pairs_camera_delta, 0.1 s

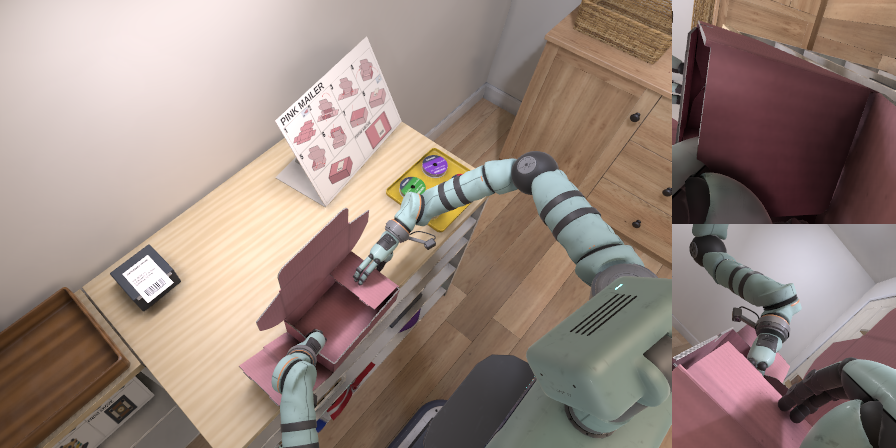R 82 128 1165, -37 78 51, -61 21 -76, 64, tips 13 1 104, 18 78 105, 4 79 105. L -73 290 1138, -36 20 91, -66 63 -40, 0, tips 13 -34 103, 17 -44 105, 4 -44 104. Base. Camera 1131, -2 -54 -84

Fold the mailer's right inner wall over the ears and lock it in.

R: position x=-5 y=+4 z=+2 rotation rx=+6.5 ry=+5.6 rz=-3.7 grip=-1 thumb thumb_x=+0 thumb_y=+0 thumb_z=+0 middle middle_x=+0 middle_y=-1 middle_z=+0 | L: position x=-2 y=+4 z=+7 rotation rx=+0.7 ry=-0.8 rz=+0.5 grip=+1 thumb thumb_x=+1 thumb_y=-16 thumb_z=-7 index index_x=-1 index_y=+11 index_z=-5 middle middle_x=+0 middle_y=+5 middle_z=-2
